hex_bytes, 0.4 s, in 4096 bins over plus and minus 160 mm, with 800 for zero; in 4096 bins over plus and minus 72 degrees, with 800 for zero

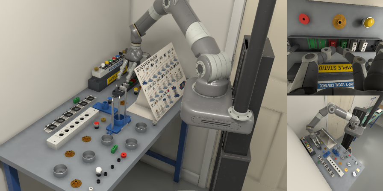R -8 982 1814, -4 100 -7, -50 -8 -86, 0, tips 0 -10 174, 30 117 163, 0 12 177, -30 117 163. Base. Camera 1903, 3 53 85, 100 -6 0

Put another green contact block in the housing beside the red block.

8D8B426EB7FF7E0971DF28007738118008517BC8008478008008537BD800800800
